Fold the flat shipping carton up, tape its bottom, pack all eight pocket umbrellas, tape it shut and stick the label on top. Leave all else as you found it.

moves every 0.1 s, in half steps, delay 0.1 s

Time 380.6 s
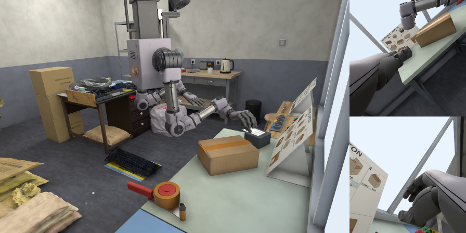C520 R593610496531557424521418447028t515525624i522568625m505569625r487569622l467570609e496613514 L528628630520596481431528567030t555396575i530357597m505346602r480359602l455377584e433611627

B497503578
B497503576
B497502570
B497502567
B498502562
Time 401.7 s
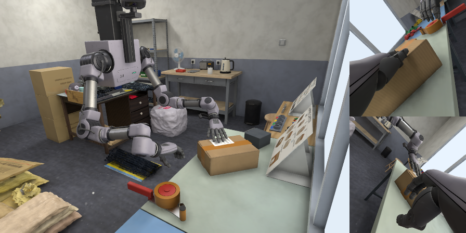C520 R490637466532593518561465571045t515517625i523578625m505577625r487577622l466578609e393599478 L552646530501596471499529596031t555396575i530356596m505345599r480355596l455377584e481597597

R413498434482484523500 L493458521r500501502
R414492439482484523500 L490434535
R412486438482482523500 L489426549m500500499r500501500
R419484442487484522500 L485434562r500499499
R428482448489488520500 L482438576r500500499
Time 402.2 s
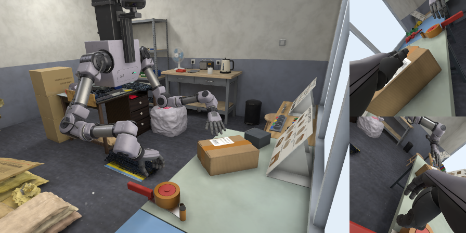C520 R466636448511599506553489584046t515517625i523578625m505577625r487577622l466578609e383588466 L550635537501596472499528596029t555396575i530357597m505348603r480356598l455377584e477600601

R451486466492492515500 L480440584
R478494487 L480444584
R497498497498498501500 L486456567
R502500500 L494478534
hold
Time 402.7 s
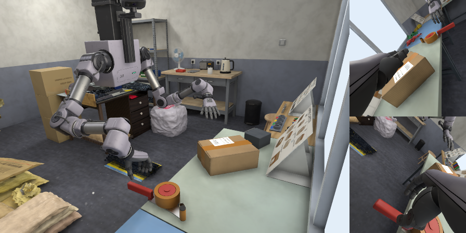C520 R455633440500600500548500588046t515517625i523578625m505577625r487577622l466578609e379581461 L545620557501596472499528596029t555396575i530357597m505347602r480356598l455377584e475605617

hold
R500500500
R500520500t500502500r500498500l500498500
R501554496i500498500m500498500
R501570496t500501500
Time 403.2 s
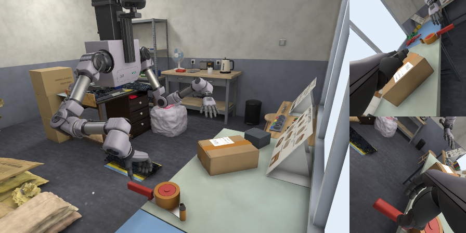C520 R455633440500600500548500588046t515517625i523578625m505577625r487577622l466578609e379582462 L545619558500596472499528596029t555396575i530357597m505347602r480356598l455377584e476605619

R502566499i500498500
R500556498
R500548500
R500536500
hold
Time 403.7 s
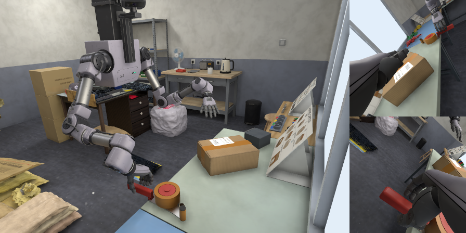C520 R455651439500600500548500588042t515518625i523576625m505575625r487576622l466576609e386590468 L545619558500596472499528596029t555396575i530357597m505347602r480356598l455377584e476605619

hold
hold
hold
Rt500504500i500497500m500496500r500496500l501497500
Rt500507500i499493500m500493500r501493500l501493500
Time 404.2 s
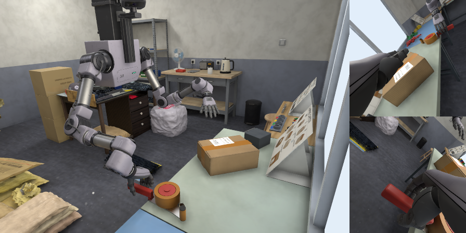C520 R455653439500600500548500588042t515518625i523575625m505575625r487575622l466576609e387591469 L545619558500596472499528596029t555396575i530357597m505347602r480356598l455377584e476605619

Rt500510500i499490500m500490500r501490500l502491500
Rt500511500i499489500m500489500r501489500l502490500
Rt500505500i500495500m500495500r501494500l501495500
Rt500505500i500495500m500500499r500495500l501495500
Rt500504498i500498499m500499499r500498499l501495500
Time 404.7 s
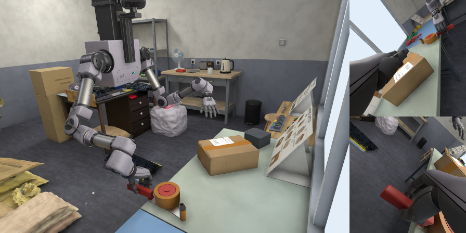C520 R455653440500600500548500588020t515529625i522564626m505564626r488563622l468564609e387591469 L545619558500596472499528596029t555396575i530357597m505347602r480356598l455377584e476605619

Rt501511497i500495499m500496499r500497499
Rt502516494i499492497m500494498r500496499l500499500
Rt502518495m500495499r500497499l500498500
Ri499492498
Rm500495499r500497499
Rl500497499
Rt502517494m500495498l500497499
hold
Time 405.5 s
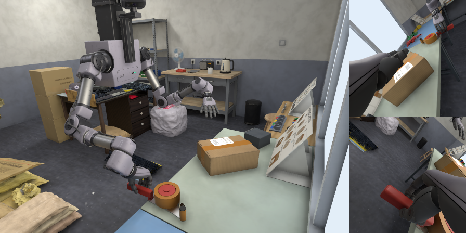C520 R455653440500600500548500588017t515530624i522562625m505562625r488562622l469561610e387591469 L545619558500596472499528596029t555396575i530357597m505347602r480356598l455377584e476605619

Rl500499500
R512500501
R533498501500502500500
R549498503
R554498505500502500500t501517495l500498500 L502498500
